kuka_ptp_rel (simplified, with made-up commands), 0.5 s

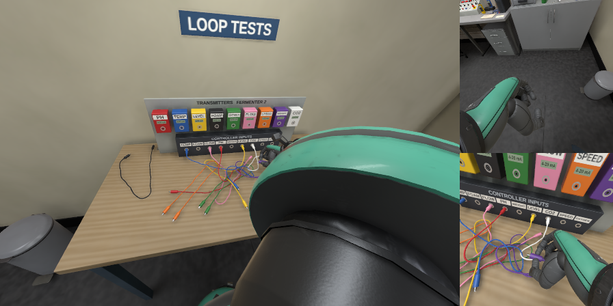R joints -47 35 56 106 72 -51 22, 277 -587 70, 28 37 -89, 69 -72 -8, 1, tips 18 35 106, 19 57 108, 7 45 63, -10 43 55, -22 42 51. L joints 35 103 -45 129 53 -64 131, 422 420 175, 37 -26 -89, -25 -95 18, 9, tips 17 -30 107, 18 -65 107, 7 -43 74, -10 -40 66, -21 -39 59. Torso joints 293. Base. Head -52 37. Camera 87 -68 558, 45 -63 -64, -78 -62 6

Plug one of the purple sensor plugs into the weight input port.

R: PTP_REL {A1 6.72, A2 -1.82, A3 -6.40, A4 7.11, A5 -28.62, A6 -5.03, A7 35.06}
R: GRIP(0.0)
L: GRIP(9.7)
